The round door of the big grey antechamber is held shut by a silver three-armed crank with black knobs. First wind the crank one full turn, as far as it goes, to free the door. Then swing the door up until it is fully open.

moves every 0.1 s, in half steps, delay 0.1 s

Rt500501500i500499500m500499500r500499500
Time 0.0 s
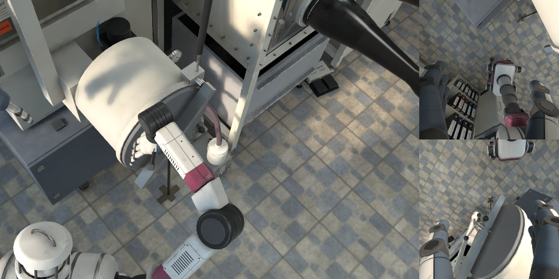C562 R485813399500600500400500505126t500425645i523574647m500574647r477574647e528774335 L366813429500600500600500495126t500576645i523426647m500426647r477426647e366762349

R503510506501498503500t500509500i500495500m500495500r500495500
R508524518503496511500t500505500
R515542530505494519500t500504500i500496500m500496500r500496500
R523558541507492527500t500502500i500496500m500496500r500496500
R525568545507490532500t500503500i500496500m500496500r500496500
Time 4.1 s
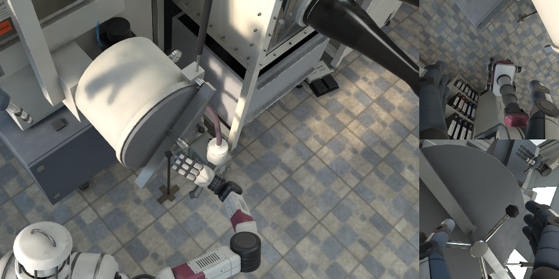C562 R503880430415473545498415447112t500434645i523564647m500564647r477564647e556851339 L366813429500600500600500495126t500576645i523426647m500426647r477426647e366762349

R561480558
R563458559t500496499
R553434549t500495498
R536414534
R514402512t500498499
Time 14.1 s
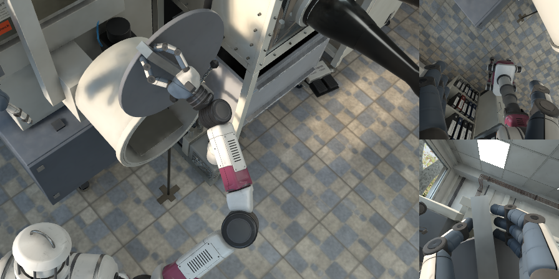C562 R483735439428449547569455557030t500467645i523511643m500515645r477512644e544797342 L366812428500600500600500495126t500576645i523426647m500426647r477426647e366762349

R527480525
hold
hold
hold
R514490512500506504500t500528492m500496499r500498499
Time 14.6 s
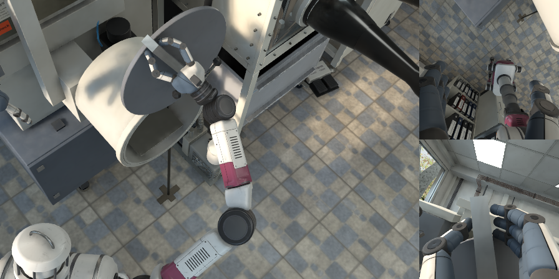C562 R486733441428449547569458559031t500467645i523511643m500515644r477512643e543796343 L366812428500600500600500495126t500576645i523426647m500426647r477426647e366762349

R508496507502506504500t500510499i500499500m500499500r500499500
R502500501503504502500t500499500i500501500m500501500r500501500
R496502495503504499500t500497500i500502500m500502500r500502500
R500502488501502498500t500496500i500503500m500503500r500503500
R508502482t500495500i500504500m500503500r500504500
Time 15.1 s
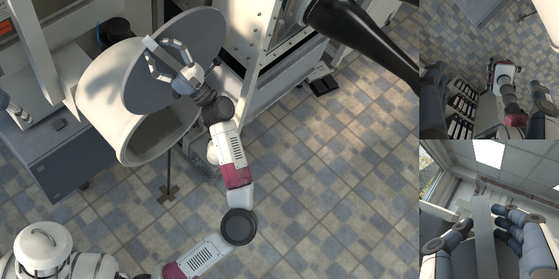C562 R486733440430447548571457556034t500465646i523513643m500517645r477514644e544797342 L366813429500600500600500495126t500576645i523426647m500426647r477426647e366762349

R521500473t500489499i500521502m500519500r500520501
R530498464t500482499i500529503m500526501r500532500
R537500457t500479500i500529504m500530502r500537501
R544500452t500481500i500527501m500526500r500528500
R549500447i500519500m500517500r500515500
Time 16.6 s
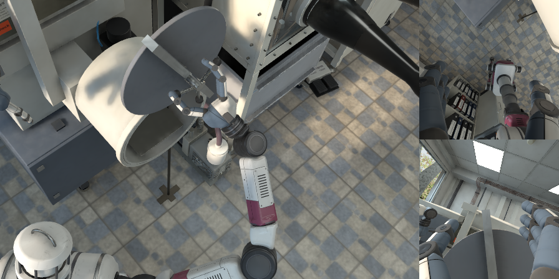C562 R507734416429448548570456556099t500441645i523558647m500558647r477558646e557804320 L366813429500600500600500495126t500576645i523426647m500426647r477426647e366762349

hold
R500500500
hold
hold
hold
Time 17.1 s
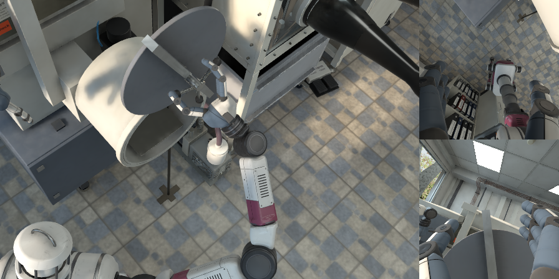C562 R507734416429448548570456556099t500441645i523558647m500558647r477558646e557804320 L366813429500600500600500495126t500576645i523426647m500426647r477426647e366762349

done
